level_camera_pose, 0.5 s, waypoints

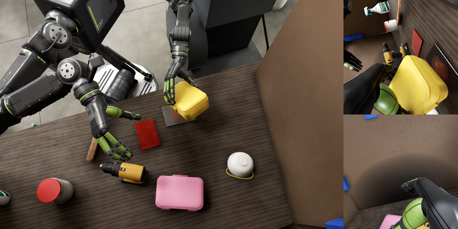R -105 592 178, 78 58 -25, -12 -24 -96, 96, tips 15 -12 123, 21 106 124, 4 106 125, -13 107 122, -28 104 102. L 44 798 403, 51 46 -73, 82 0 57, 96, tips 15 11 123, 21 -110 122, 4 -107 125, -12 -104 123, -28 -101 104. Camera 937, 0 93 37, 100 0 0
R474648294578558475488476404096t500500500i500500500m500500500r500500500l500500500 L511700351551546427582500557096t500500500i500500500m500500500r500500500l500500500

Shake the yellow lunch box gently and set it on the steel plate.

R474648295578558475488476404096 L511699350554537424582500557089t498471504i500510503m500520500r501503501
